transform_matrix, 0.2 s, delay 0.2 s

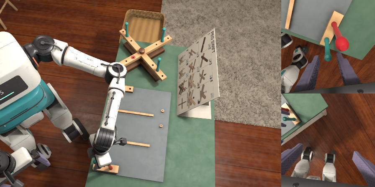R 436 -61 328, 0 0 -100, 0 -100 0, 128. L 492 143 141, -8 -28 -96, 96 -27 0, 43. Base. Camera 766 149 1172, -35 31 -88, 63 78 2
right matrix: 1.000 -0.001 0.000 0.436 -0.001 -1.000 0.001 -0.061 0.000 -0.001 -1.000 0.328; gripper: 0.128
left matrix: 0.254 0.964 -0.077 0.492 0.921 -0.265 -0.284 0.143 -0.294 0.001 -0.956 0.141; gripper: 0.043
base: 0.000 0.000 0.000

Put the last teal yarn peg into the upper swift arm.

left matrix: 0.254 0.964 -0.076 0.492 0.921 -0.265 -0.284 0.143 -0.294 0.002 -0.956 0.135; gripper: 0.003
